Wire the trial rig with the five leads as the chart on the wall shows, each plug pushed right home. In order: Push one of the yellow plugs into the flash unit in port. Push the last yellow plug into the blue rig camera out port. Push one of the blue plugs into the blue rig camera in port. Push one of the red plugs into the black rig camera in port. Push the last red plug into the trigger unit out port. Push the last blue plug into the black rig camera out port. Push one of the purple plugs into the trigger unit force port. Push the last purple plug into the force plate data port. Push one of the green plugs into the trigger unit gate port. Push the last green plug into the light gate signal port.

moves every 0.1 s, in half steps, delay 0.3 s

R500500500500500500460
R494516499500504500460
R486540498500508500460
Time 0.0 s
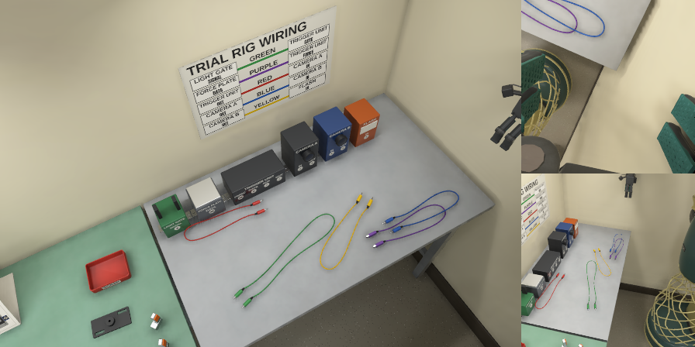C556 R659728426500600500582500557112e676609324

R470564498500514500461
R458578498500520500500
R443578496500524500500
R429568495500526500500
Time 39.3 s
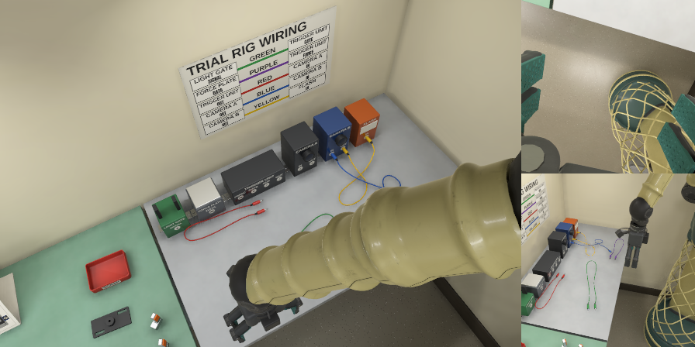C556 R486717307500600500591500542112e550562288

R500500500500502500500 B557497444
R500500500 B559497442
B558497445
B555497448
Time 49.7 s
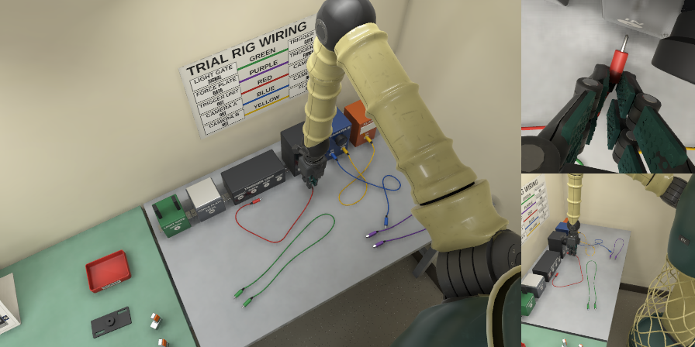C556 R522803442496600507589500546011e534627420

R497502502
R497500505
R495496507
hold
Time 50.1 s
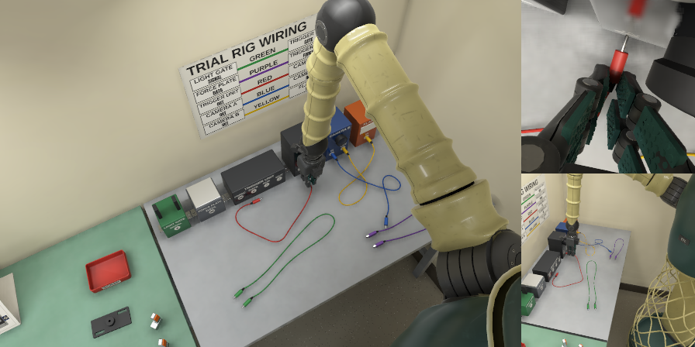C556 R521804444496600508589500546011e534628420

R498500504
hold
hold
R497500505
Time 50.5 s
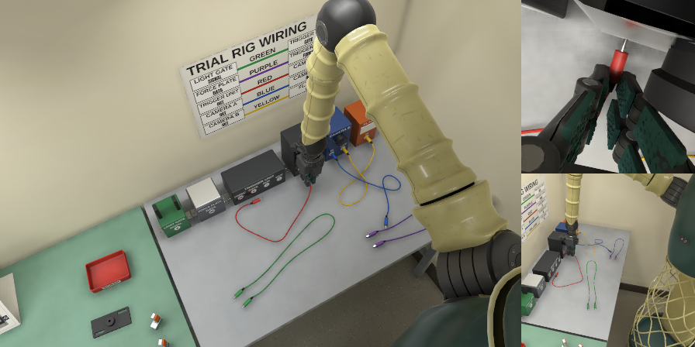C556 R521803444496600507589500546011e534628420

R493500511
R493500513
R493500513
R491500517503500500500
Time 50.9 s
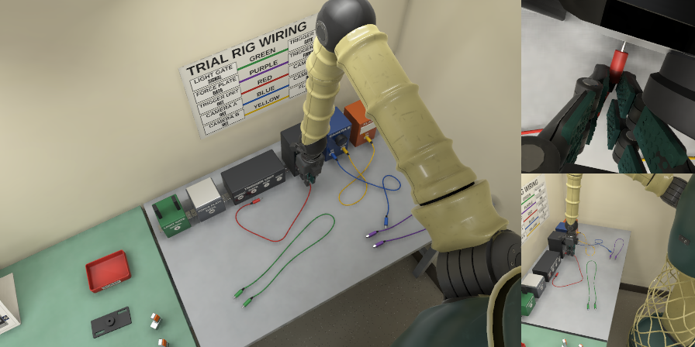C556 R520803445496600507589500546011e534628420

R491500517
R493500513
hold
hold
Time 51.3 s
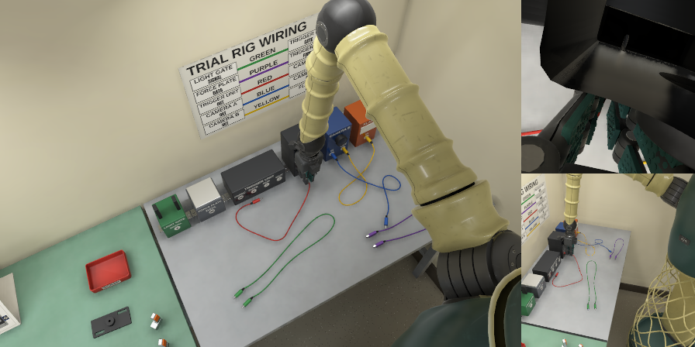C556 R520803447497600507589500547011e534629420

R497500505
R500500497
hold
R500500497
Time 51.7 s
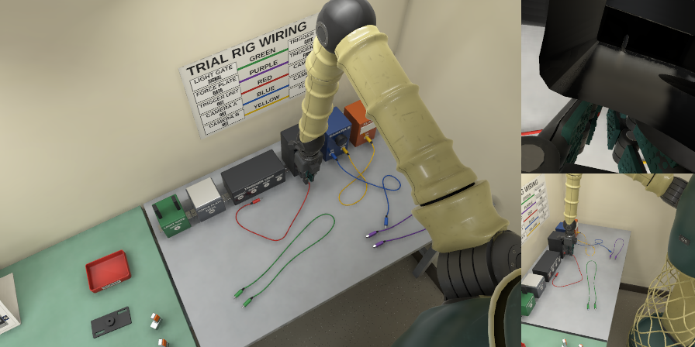C556 R520803447497600507589500546011e534629420

hold
hold
hold
R500500500500500500514
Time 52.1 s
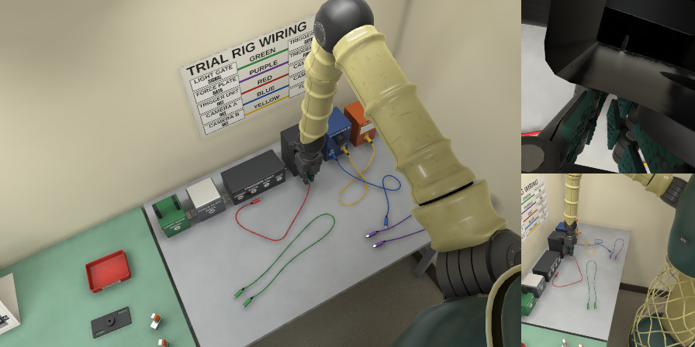C556 R520803447496600508589500546011e533628420

R500500500500500500506
hold
R499498498
R499498498
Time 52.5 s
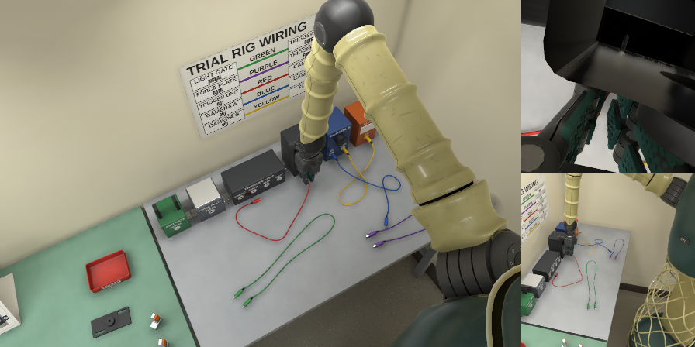C556 R520804447496600508589500546017e533628420

R500500500508500504500
R498504501515498509500
R498504501515498509500
R500504500513500507500
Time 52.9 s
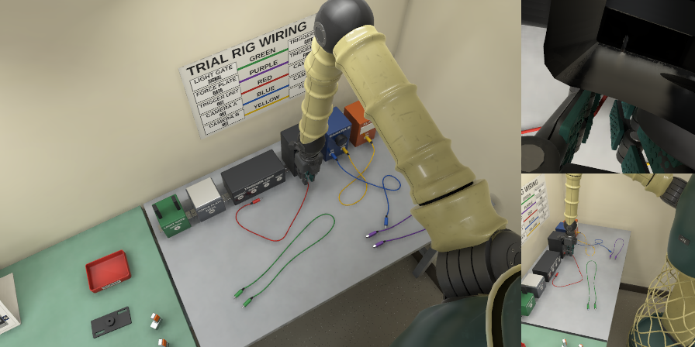C556 R520804447495599511589500546017e533628420

hold
hold
R500498500
R500498500500500500483
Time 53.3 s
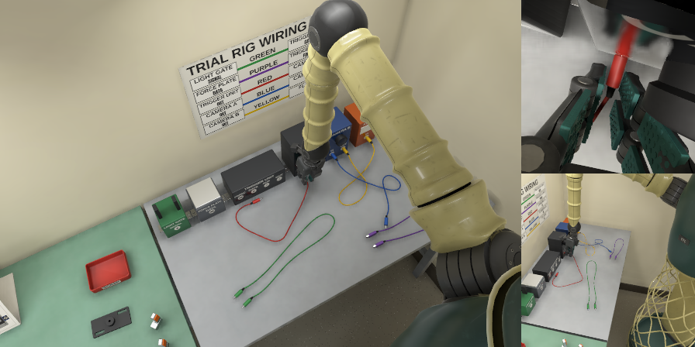C556 R519805447490598519588500547017e530630419

hold
hold
hold
hold
hold
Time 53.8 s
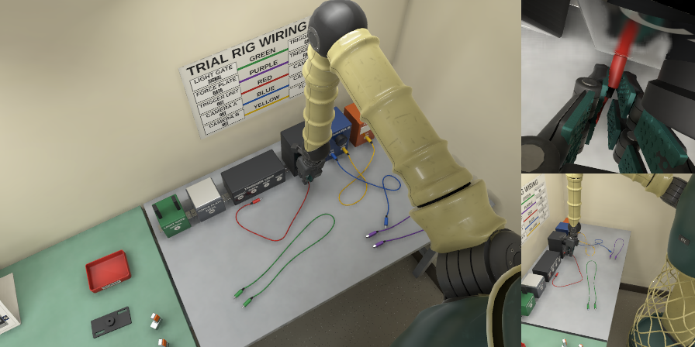C556 R519805447490598519588500547011e530630419

R500498503
R497498505499500498500
R495498509496500498500
R492498512
R493498513500500500500
hold
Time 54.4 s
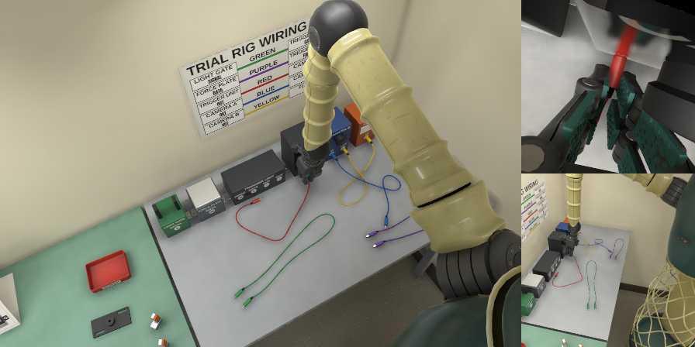C556 R519804447491598518588500547011e531629419

hold
R497500505
R500500497
hold
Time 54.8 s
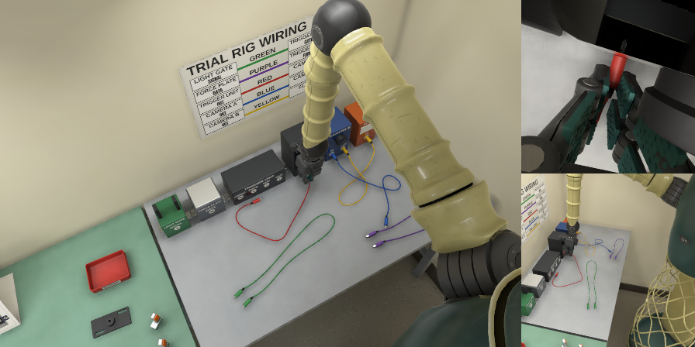C556 R519804447492598516588500547011e532629420

hold
R500498497500500500514
R500498497500500500509
hold
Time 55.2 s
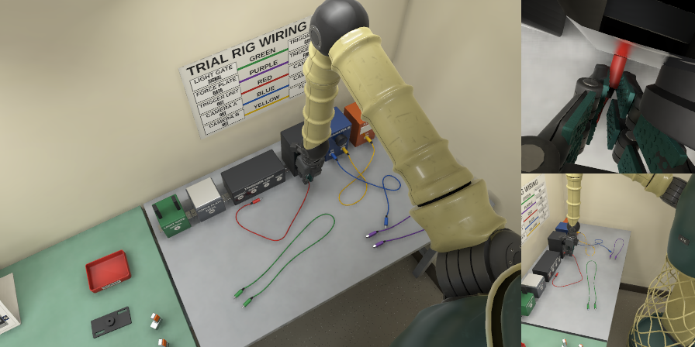C556 R519804447491598517588500547011e531629419

hold
R502496496500500500506
R500478484500504500500
R496462473498510501500
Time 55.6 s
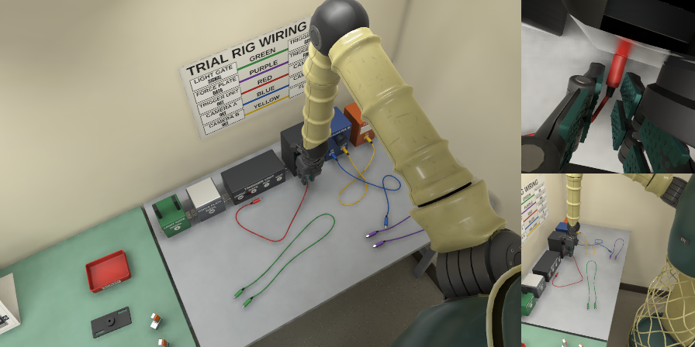C556 R519804447491598517588500547020e531629419

R484458467498520504500
R471466467497530505500
R462480472495534507500
R458492480494534505500
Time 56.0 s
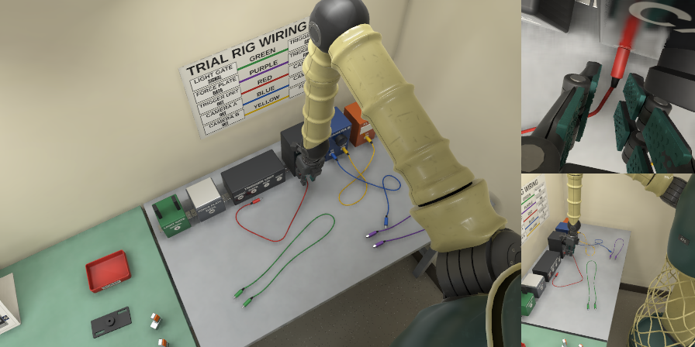C556 R519800444491598516590501543026e531625417

R458496482494534505500
R458498482495534507500
R458498482495534507500
R458498482495534507500
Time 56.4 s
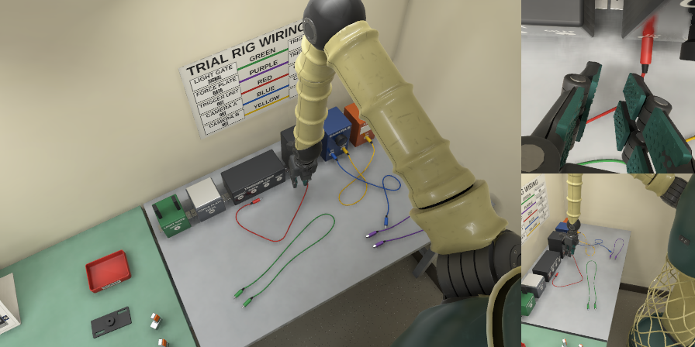C556 R510795438491598515598506517026e525620412

R455498482495534507500
R458500482495534507500
R458500482495534507500
R458498482497534505500
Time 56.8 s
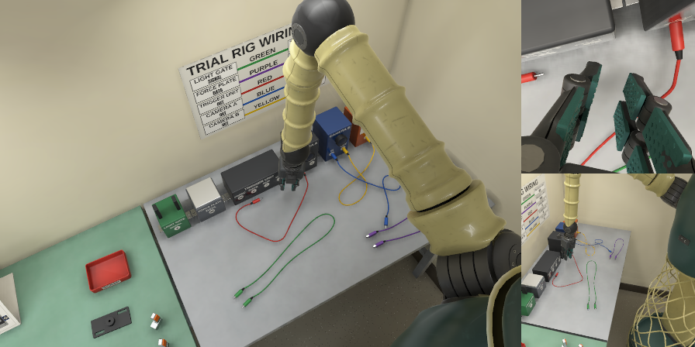C556 R501795434490599514599512490026e520620408

R458498485497532505500
R456498484495532507500
R458498482495534507500
R459500484495534507500
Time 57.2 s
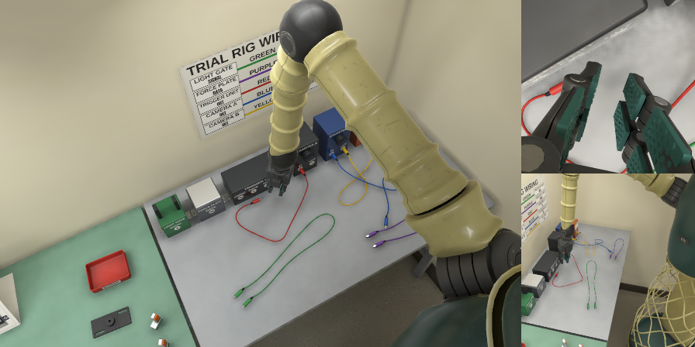C556 R491795430489599513592515464026e513621404

R458500482495534507500
R458500482495534507500
R459504484495534507500
R462510487495532507500
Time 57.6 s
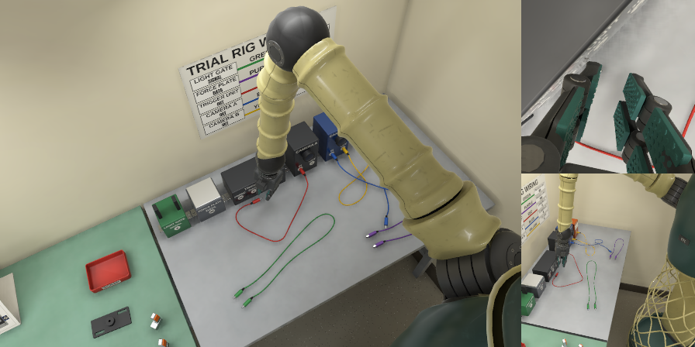C556 R482795427488599512579517440026e508621400

R470518491497530505500
R478526495497528505500
R486526498497520505500
R494522502497512502500
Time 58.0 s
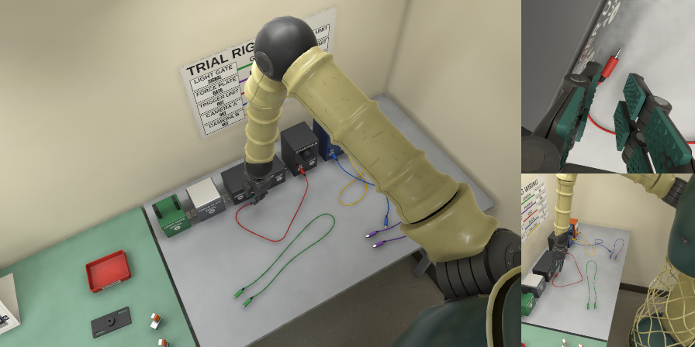C556 R473797424487598512560518422026e502625397

R498512501498508501500
hold
hold
hold
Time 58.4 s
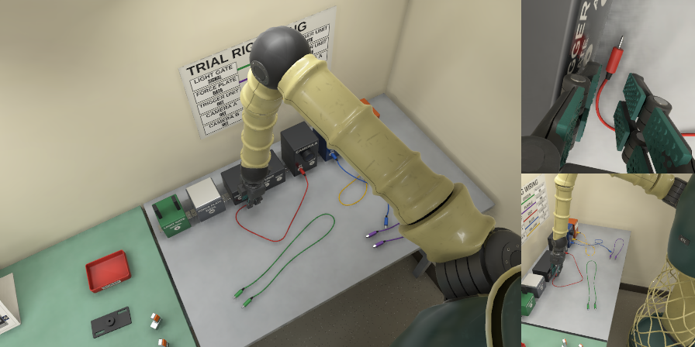C556 R470802424486598511548517414026e501629399

R500518503500500500492
R498536504
R497536502
R496526501501500502500
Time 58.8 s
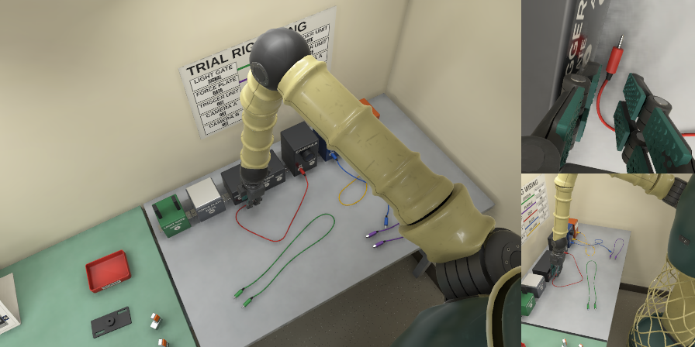C556 R470803424486598511547517413026e501631399

R497518500
R500510500
hold
R500506500
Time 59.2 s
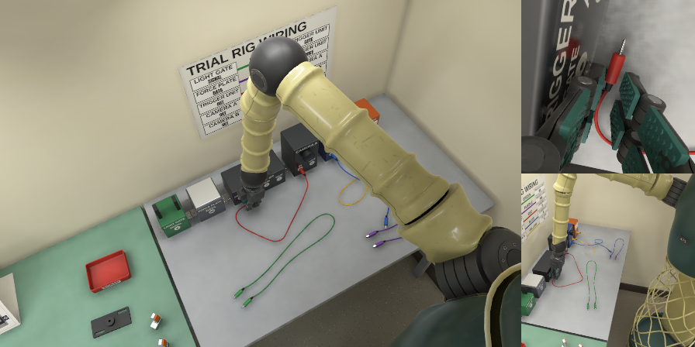C556 R469810425486598512547517413018e501637402

hold
R500504500500500500500
hold
hold
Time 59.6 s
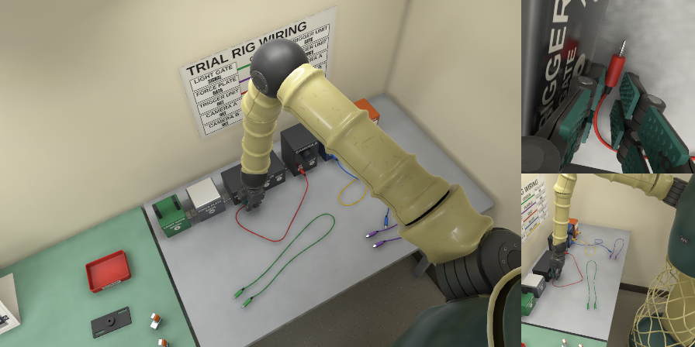C556 R469811425486598512547517413018e501637402

R500502500
R500500500501500502483
hold
R499500498
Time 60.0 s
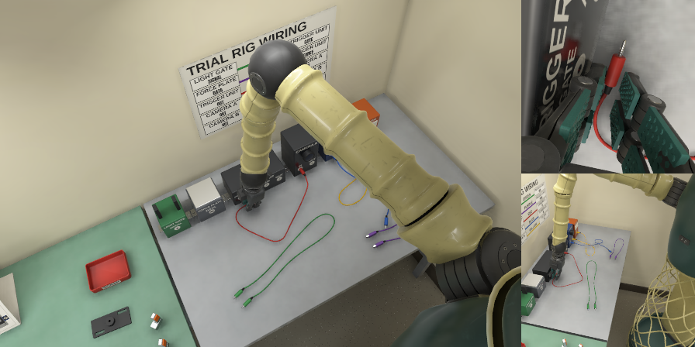C556 R469811425486598512547517413018e500637401

hold
R500494497
R503472498499496498500
R508450497499490498500
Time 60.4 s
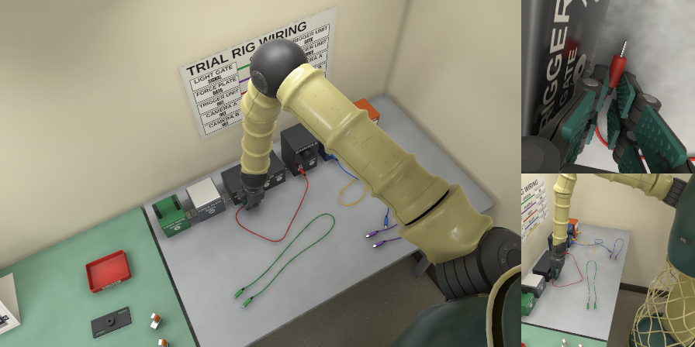C556 R469811425486598512547518413011e501637401

R518444491499480498500
R528452488499470496500
R532462489499466496500
R532470492498466494500
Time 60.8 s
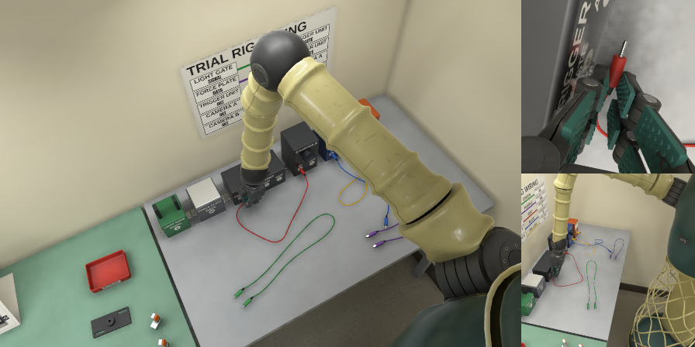C556 R471802424485598511554517417011e504629400

R533478494498466494500
R535486495499466496500
R537494496499464496500
R537498498498464494500
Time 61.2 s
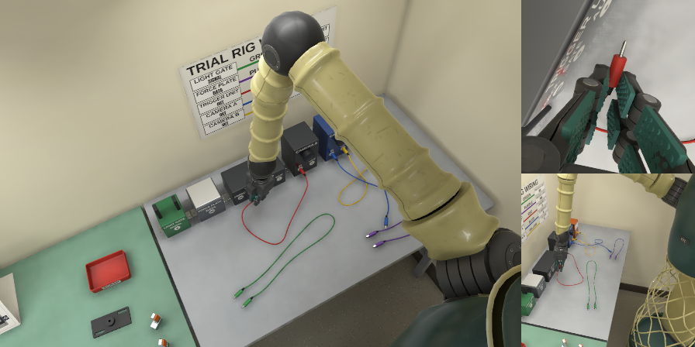C556 R479795422487599506574514435011e509621401

R537500501498466494500
R537500501499466496500
R537498498499464496500
R539498497499464496500
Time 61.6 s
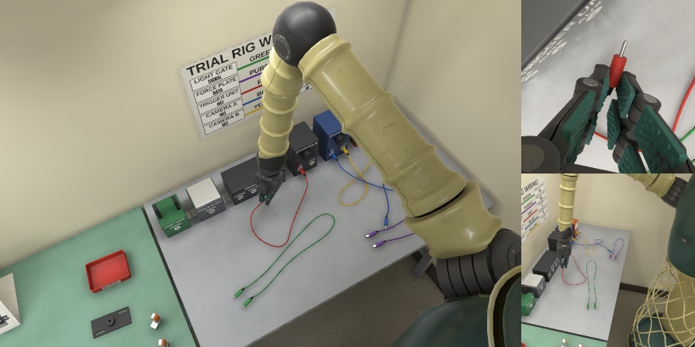C556 R486794422489599502588511454011e513620403

R538500500499466496500
R537500501498466494500
R537498498498466494500
R537498498499466496500
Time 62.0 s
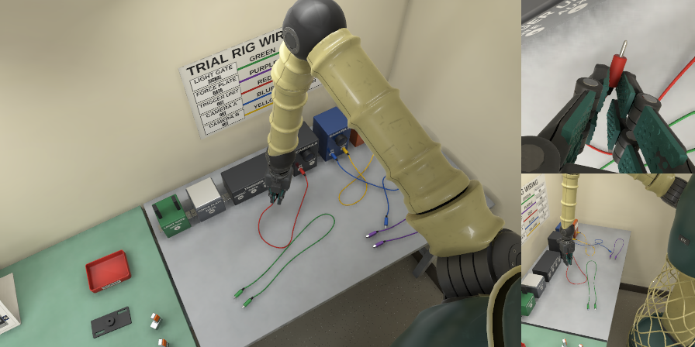C556 R496794422492600498598508483011e519619407

R535500503499466496500
R532504505499464496500
R520508512498464494500
R511514520498466494500e504518512
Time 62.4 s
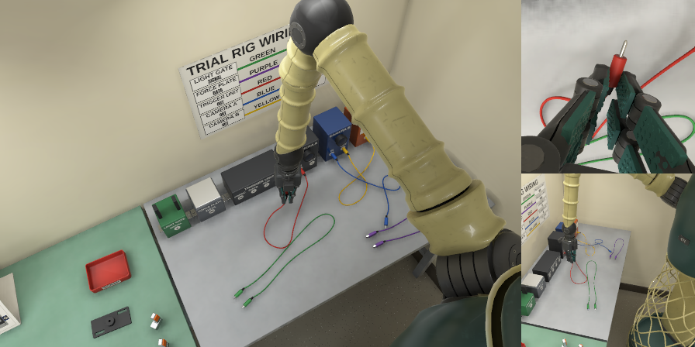C556 R504794422497600496599504510011e522619409

R500518526499468496500e504524515
R492520529499472498500e496526511
R490516523499480498500e492522506
R490510516502486499500e495516504
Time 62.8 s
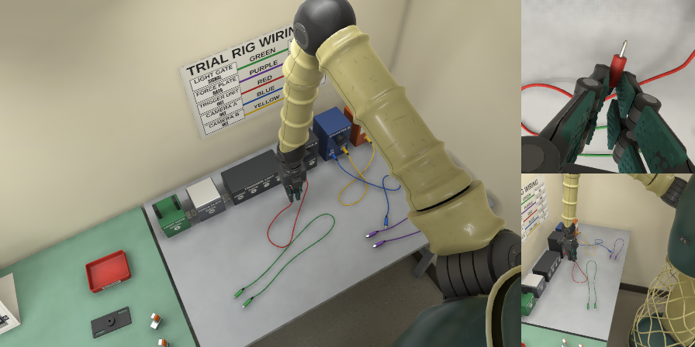C556 R506797427502600494593501536011e523622412

R495504507502492499500e498506501
R500500500e497504500
Re499500498
hold
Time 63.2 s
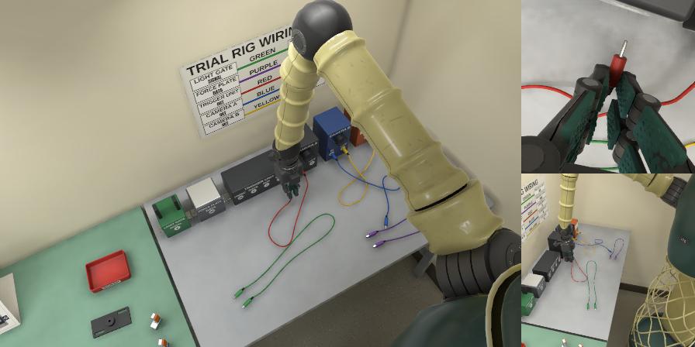C556 R505800431504600494588500547011e522626413

hold
hold
hold
R499498498
hold
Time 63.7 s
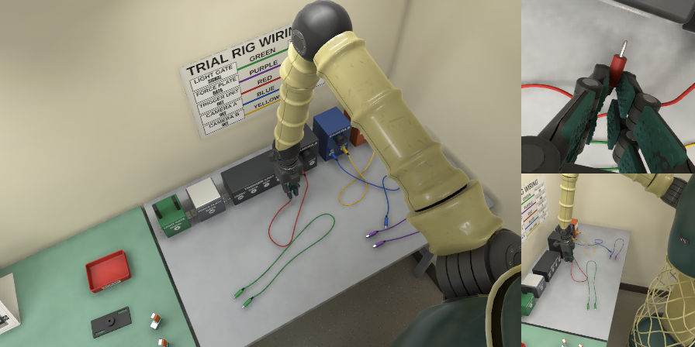C556 R505800431504600494588500547011e522626413

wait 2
R491502507501500502500
R482506517
R484508515
R490506510
R495502507
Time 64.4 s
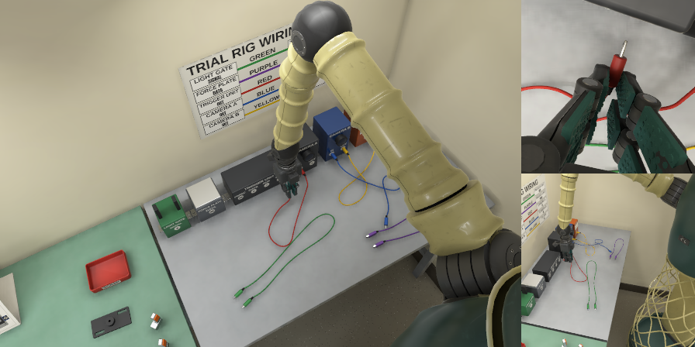C556 R503801433503600494588500547011e521627413

R498502504
R498502504
R498502504
R497500505
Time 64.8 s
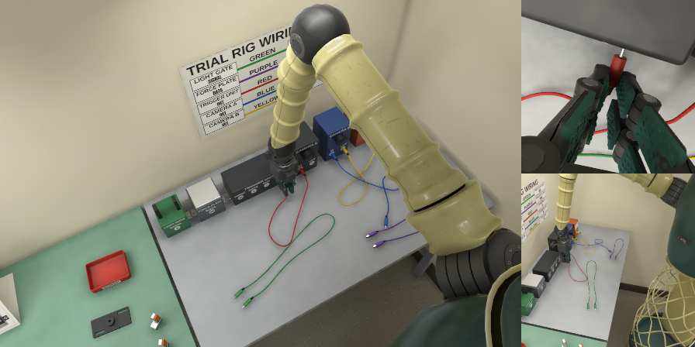C556 R501802435503600494588500547011e521629414

R495498507
hold
R497500505
hold
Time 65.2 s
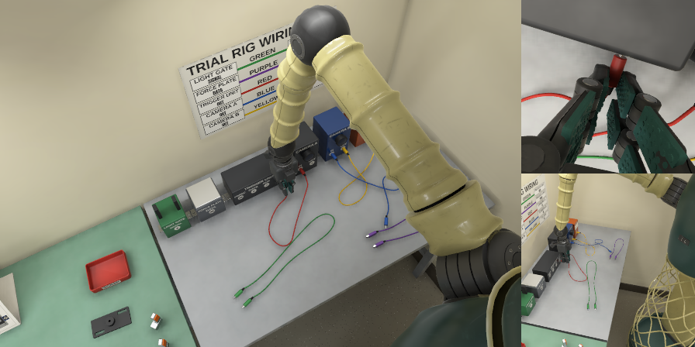C556 R501802435503600494589500546011e521629414

hold
R495500507
R492498512
R490498516
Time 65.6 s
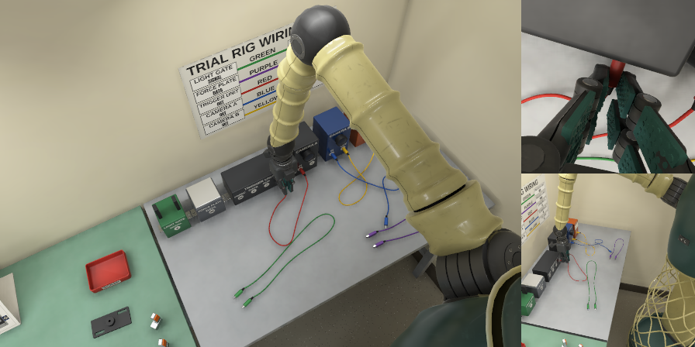C556 R501802436503600494589500546011e521629414

R489498519
R491498515501500502500
hold
hold
